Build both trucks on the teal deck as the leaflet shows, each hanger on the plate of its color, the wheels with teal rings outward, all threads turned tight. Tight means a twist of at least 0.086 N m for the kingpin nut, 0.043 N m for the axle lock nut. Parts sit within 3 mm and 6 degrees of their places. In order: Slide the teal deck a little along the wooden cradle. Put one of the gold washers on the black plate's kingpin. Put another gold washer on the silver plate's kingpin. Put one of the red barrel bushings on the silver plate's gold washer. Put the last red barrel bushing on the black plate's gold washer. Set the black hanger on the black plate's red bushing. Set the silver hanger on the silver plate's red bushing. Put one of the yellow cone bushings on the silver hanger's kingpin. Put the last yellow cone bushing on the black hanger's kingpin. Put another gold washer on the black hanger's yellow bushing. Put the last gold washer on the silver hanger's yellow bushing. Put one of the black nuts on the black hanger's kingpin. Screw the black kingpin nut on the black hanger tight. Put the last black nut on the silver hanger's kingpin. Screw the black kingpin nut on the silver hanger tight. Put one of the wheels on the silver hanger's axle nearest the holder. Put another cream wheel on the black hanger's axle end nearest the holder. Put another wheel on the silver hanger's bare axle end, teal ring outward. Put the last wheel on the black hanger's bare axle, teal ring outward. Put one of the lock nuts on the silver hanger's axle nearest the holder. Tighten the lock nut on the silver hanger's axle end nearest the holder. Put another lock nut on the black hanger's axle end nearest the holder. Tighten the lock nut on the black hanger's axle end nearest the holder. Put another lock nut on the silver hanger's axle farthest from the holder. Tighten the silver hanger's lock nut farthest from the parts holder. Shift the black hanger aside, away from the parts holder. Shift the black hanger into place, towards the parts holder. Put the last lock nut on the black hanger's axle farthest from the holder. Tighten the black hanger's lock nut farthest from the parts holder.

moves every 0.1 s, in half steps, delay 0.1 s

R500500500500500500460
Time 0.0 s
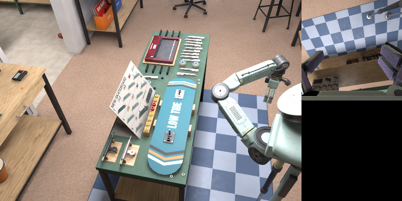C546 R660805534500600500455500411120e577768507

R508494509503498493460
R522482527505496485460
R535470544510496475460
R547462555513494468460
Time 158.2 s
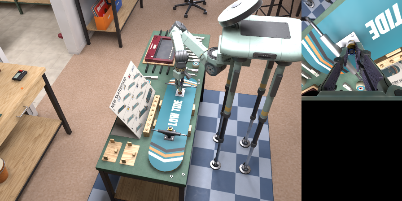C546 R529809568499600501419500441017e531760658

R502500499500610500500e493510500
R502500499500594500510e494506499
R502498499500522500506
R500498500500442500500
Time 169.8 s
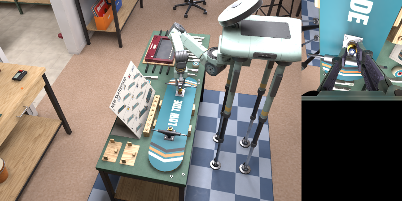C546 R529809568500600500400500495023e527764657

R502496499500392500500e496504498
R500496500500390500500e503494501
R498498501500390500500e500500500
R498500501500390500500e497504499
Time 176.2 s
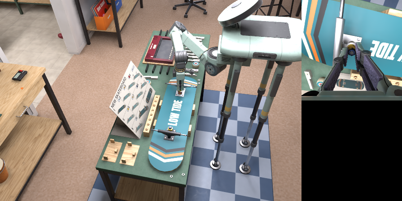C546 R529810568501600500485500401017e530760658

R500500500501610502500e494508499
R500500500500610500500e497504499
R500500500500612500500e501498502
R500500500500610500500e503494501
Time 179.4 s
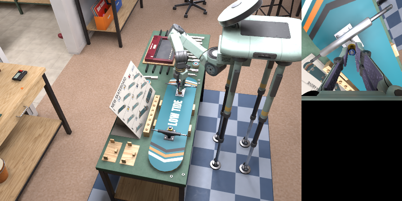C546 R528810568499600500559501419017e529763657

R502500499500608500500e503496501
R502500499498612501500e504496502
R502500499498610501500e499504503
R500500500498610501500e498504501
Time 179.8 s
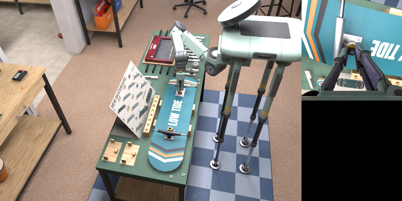C546 R529810568500600500485500401017e531760658

R500500500499610498500e501500502
R500500500499610498500e503496501
R500500500500608500500e500500500
R500500500500608500500e492512498
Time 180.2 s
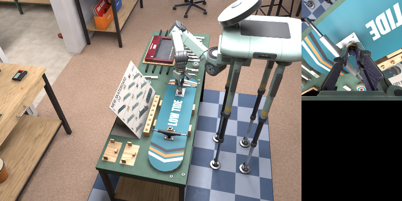C546 R529810568500600500419500441017e531760658

R500500500500610500500e492512498
R500500500500596500510e499500498
R500498500501524502506
R500496500501444502500
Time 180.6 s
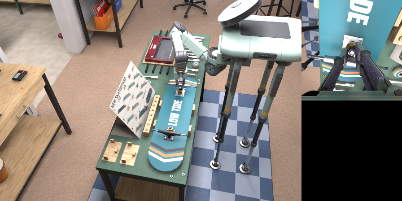C546 R529810568500600500401500512017e530761658

R500498500500400500500
R498498501500390500500e474542493
R500496500500390500500e496506498
R500496500500392500500e504492500
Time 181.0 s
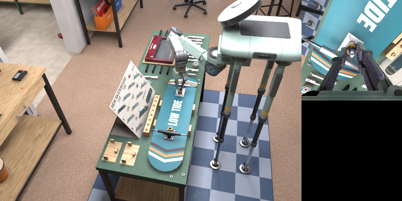C546 R529810568500600500409500458023e524770656

R500498500500392500500e501498497
R498500501500388500500e499502498
R500500500501392502500e500498500
R500500500501390502500e502496499
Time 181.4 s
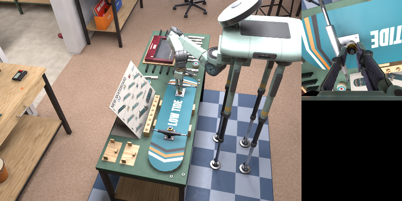C546 R529809568500600500466499406023e524769656

R500502500502390499500e499500498
R500504500502392499500e497504499
R500504500500390500500e501500502
R500502500500388500500e494508499
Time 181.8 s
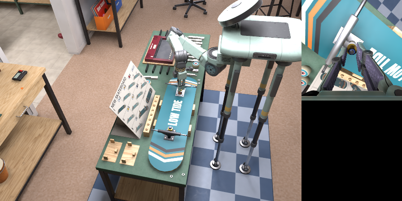C546 R529810568500600500541500409023e524769656

R500502500500390500500e493512497
R499504498500398500500
R498502501500436500500e485526491
R500500500500472500500
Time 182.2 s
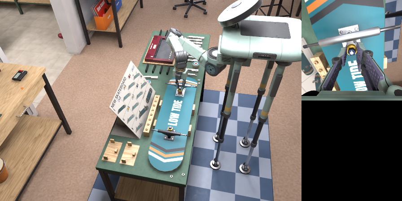C546 R529810568500600500593500464023e522773655

R500500500
hold
R500500500500506500500
R500500500500530500500
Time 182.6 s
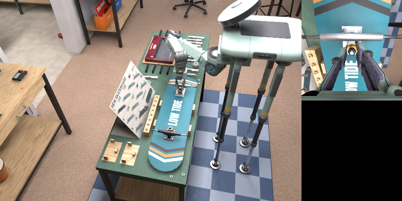C546 R528810568500600500597500475023e521774655

R501500497500556500500
R501502497500570500500
R500500500500568500500e530452510
R499500503500544500500
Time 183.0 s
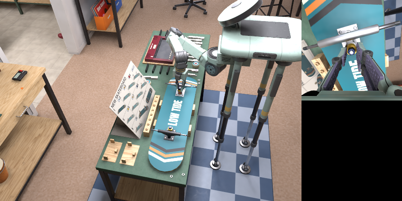C546 R529810568500600500584500445023e524769656

R500500500500516500500
hold
R500500500500500500486
hold
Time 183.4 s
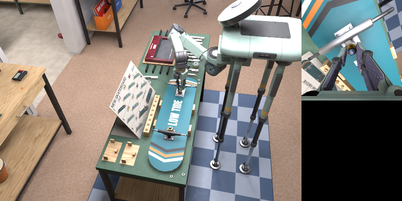C546 R529810568500600500571500430023e527764657

hold
hold
hold
hold
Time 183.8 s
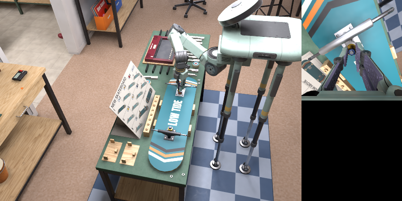C546 R529810568500600500571500430017e527764657

R500500500500506500500
R500500500500544500500
R500500500500584500500e518476503
R500500500500606500500e508490502
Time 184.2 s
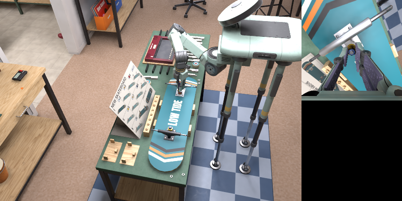C546 R529810568500600500562500422016e528762657

R500500500500608500500e503496501
R500500500500608500500e503494501
R500500500500608500500e500500500
R502500499500608500500e497504499
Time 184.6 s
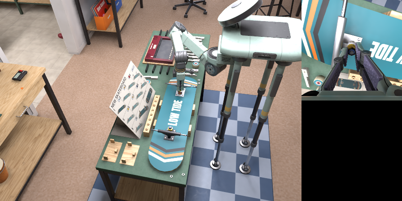C546 R529810568500600500490500400016e530760658

R502500499500602500500e504494500
R502500499500566500500
R502500499500526500510
R502500499500504500506
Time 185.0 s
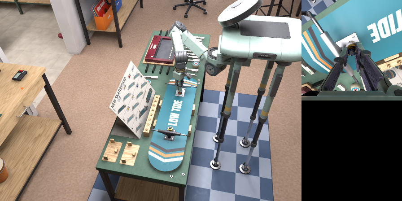C546 R529810568500600500431500427016e531759658

hold
hold
hold
hold
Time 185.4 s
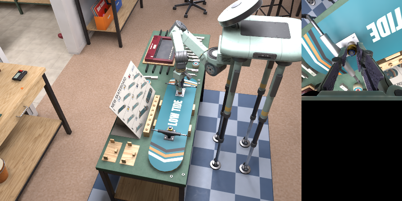C546 R529810568500600500430500429023e531759657

hold
R499500503498462501500
R498500504498422501500
R498502504500404500500
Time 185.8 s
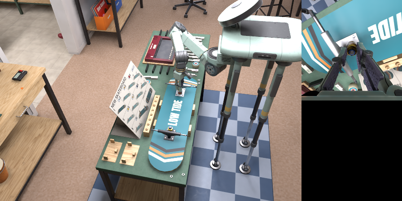C546 R529810568500600499443499418022e530761658

R497502502503402501500e470542490
R500500500501402502500e484522494
R500500500501402502500e496502498
R500500500502402499500e498500501
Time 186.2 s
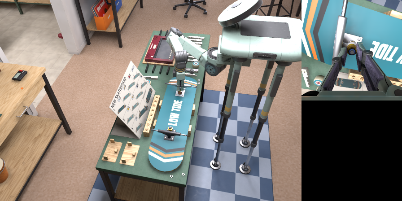C546 R528810568499600499509499400022e524770656

R498500501502402499500e503494501
R500500500500402500500e506492501
R500500500501402502500
R500502500501402502500e490514495
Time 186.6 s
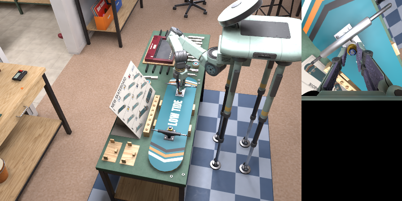C546 R528810568500600500571500429023e524770657

R499502498500410500500e491516496
R500500500500444500500
R500500500500476500500
hold
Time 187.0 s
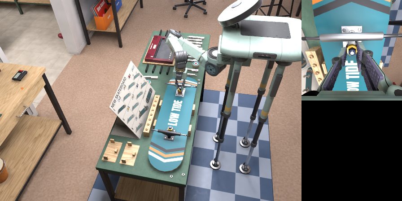C546 R528810568500600499597500474023e522773655

R500500500500500500486
hold
hold
hold
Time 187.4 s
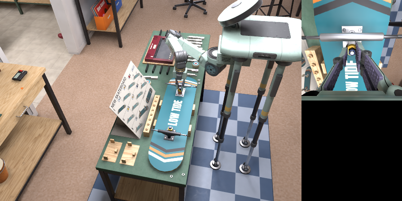C546 R529811568500600499597500475017e522774655

hold
hold
R498500501501508502500
R498500501501542502500
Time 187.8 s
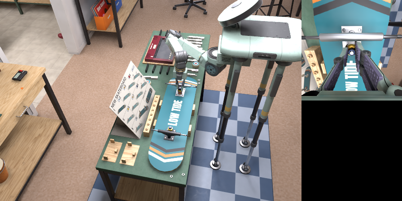C546 R529811568500600499597500474016e522774655

R497500502500580500500e535446514
R497500502500600500500
R497500502500604500500
R497500502500606500500e524466504
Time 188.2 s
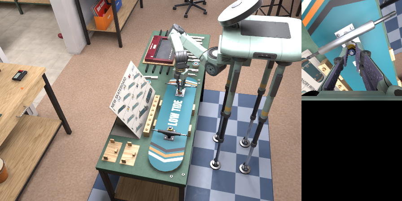C546 R529811568500600499569500428016e527765658

R497500502500608500500e506494501
R498500501500606500500e504494500
R499500503500608500500e507490500
R499500503500606500500e503498501
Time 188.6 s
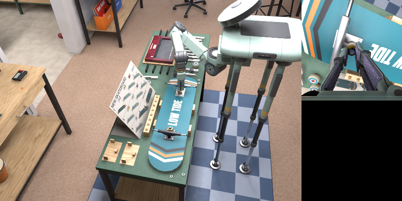C546 R529811568500600500501500400017e530761658

R499500503500608500500e497506499
R499500503500608500500e500502500
R499500503500610500500e503498501
R500500500500606500500e500500500
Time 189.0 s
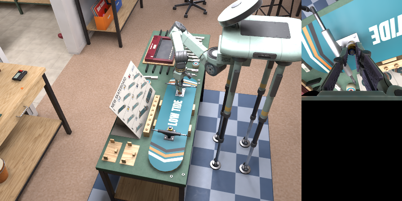C546 R529811568500600500433500426017e530761658

R498500501500598500500e499502498
R498500501500564500500
R498500501500528500510e500500500
R499500503501506502506
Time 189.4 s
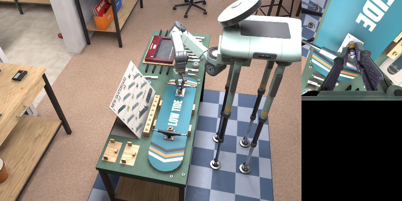C546 R529811568500600500404500473017e530761658

hold
hold
hold
hold
R494476499501498502500
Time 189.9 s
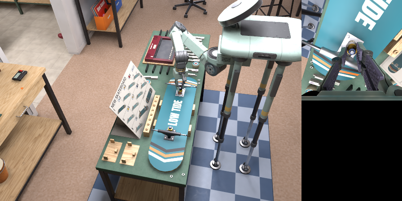C546 R529811568499600500404499474023e530761658

R483456496500494504540
R464456492502484511540
R443472489503474517540
R432482486504468521500
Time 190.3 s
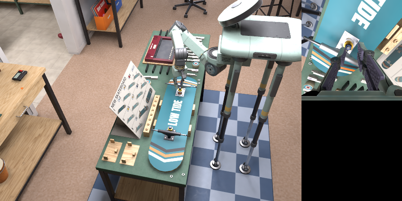C546 R525804568496600500405496469031e530759656

R431486484505468523500
R432490486505468523500
R431494484507468522500
R432502486508468523500
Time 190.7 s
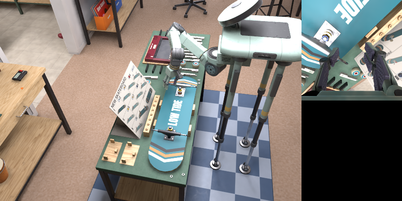C546 R511801565481598501416484448064e526759652

R429508486508468523500
R432512486509468522500
R432518486511470524500
R434522485511470524500
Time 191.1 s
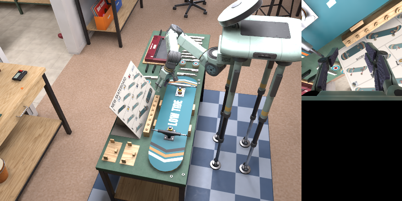C546 R497802562466594501433476429064e523761650

R437524486511470524500
R445520488510476520500
R456518490508480516500
R475510494504488510500
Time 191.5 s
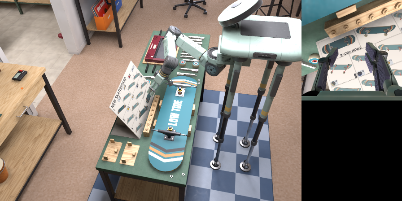C546 R484806559452588500453474416064e521763648

hold
hold
hold
hold
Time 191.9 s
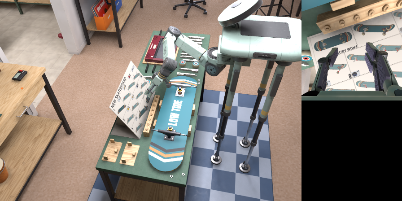C546 R480808558448585499459473413064e521764649

B500497500
B500491500
B500485500
B500479500
B500473500
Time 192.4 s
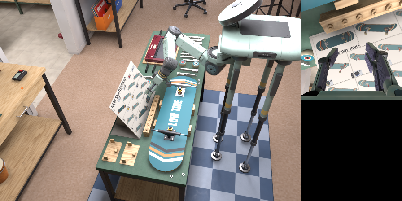C546 R481808561448585499458474413064e522764652

B500468500
B500464500
B500461500
B500459501
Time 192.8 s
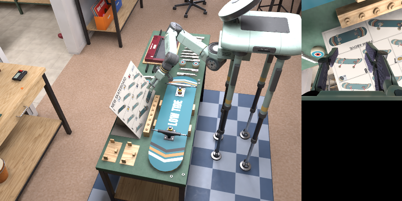C546 R484808574448585499458473413064e525764664

B500457501
B500456500
B500457500
B500458500
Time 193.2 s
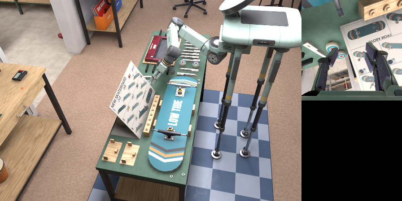C546 R488808590448585499459473413064e529764681

B500460500
B500463500
B500467500
B500473500
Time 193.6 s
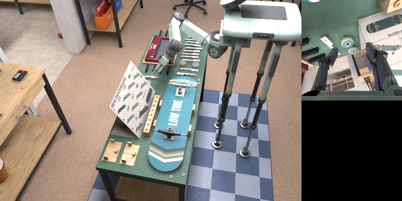C546 R492808607448585499459473413064e533764697

B500478500
B500483500
B500489500
hold
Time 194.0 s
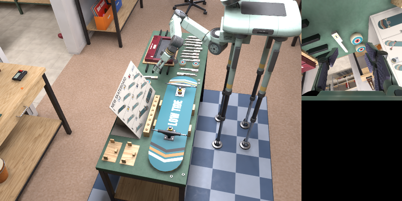C546 R495808616448585498459473413064e535764707

hold
hold
hold
hold
